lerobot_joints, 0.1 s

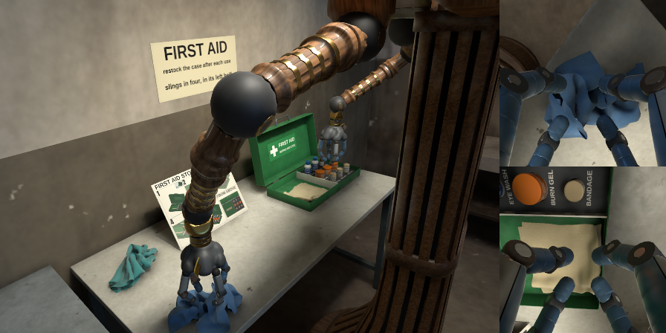R joints 86 78 -134 118 54 -55 -83, 423 -430 996, 6 5 -100, -63 77 0, 38, tips 0 -29 179, 29 0 179, 0 28 179, -28 0 179. L joints 90 84 -143 104 62 -43 -71, 353 598 947, -1 3 -100, 19 98 3, 59, tips 0 39 179, 39 0 179, 0 -39 178, -39 0 178. Torso joints 649. Base. Camera -231 1122 1678, 56 -73 -40, -81 -59 -5
{"right_j1.pos": 85.8, "right_j2.pos": 78.2, "right_j3.pos": -133.8, "right_j4.pos": 117.7, "right_j5.pos": 54.1, "right_j6.pos": -55.3, "right_j7.pos": -82.5, "right_grip.pos": 19, "right_thumb_x.pos": 0.0, "right_thumb_y.pos": -28.7, "right_thumb_z.pos": 178.9, "right_index_x.pos": 28.5, "right_index_y.pos": -0.3, "right_index_z.pos": 179.1, "right_middle_x.pos": 0.2, "right_middle_y.pos": 28.4, "right_middle_z.pos": 178.7, "right_ring_x.pos": -28.3, "right_ring_y.pos": 0.1, "right_ring_z.pos": 178.9, "left_j1.pos": 89.8, "left_j2.pos": 84.4, "left_j3.pos": -142.8, "left_j4.pos": 104.3, "left_j5.pos": 62.4, "left_j6.pos": -43.4, "left_j7.pos": -70.5, "left_grip.pos": 30, "left_thumb_x.pos": 0.0, "left_thumb_y.pos": 39.3, "left_thumb_z.pos": 178.6, "left_index_x.pos": 39.2, "left_index_y.pos": -0.1, "left_index_z.pos": 178.9, "left_middle_x.pos": -0.2, "left_middle_y.pos": -39.4, "left_middle_z.pos": 178.4, "left_ring_x.pos": -39.2, "left_ring_y.pos": 0.1, "left_ring_z.pos": 178.5, "t1.pos": 648.9, "forward.pos": 0.0, "left.pos": 0.0, "turn_left.pos": 0.0}

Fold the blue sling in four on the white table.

{"right_j1.pos": 85.7, "right_j2.pos": 78.1, "right_j3.pos": -133.8, "right_j4.pos": 117.5, "right_j5.pos": 54.1, "right_j6.pos": -55.2, "right_j7.pos": -82.5, "right_grip.pos": 19, "right_thumb_x.pos": 0.0, "right_thumb_y.pos": -28.5, "right_thumb_z.pos": 178.8, "right_index_x.pos": 28.4, "right_index_y.pos": -0.3, "right_index_z.pos": 179.2, "right_middle_x.pos": 0.1, "right_middle_y.pos": 28.3, "right_middle_z.pos": 178.7, "right_ring_x.pos": -28.0, "right_ring_y.pos": 0.1, "right_ring_z.pos": 178.8, "left_j1.pos": 90.5, "left_j2.pos": 83.1, "left_j3.pos": -142.0, "left_j4.pos": 102.9, "left_j5.pos": 62.3, "left_j6.pos": -44.5, "left_j7.pos": -78.0, "left_grip.pos": 31, "left_thumb_x.pos": 0.0, "left_thumb_y.pos": 39.4, "left_thumb_z.pos": 178.5, "left_index_x.pos": 39.6, "left_index_y.pos": -0.1, "left_index_z.pos": 178.7, "left_middle_x.pos": -0.2, "left_middle_y.pos": -39.7, "left_middle_z.pos": 178.5, "left_ring_x.pos": -39.4, "left_ring_y.pos": 0.1, "left_ring_z.pos": 178.4, "t1.pos": 650.4, "forward.pos": 0.0, "left.pos": 0.0, "turn_left.pos": 0.0}
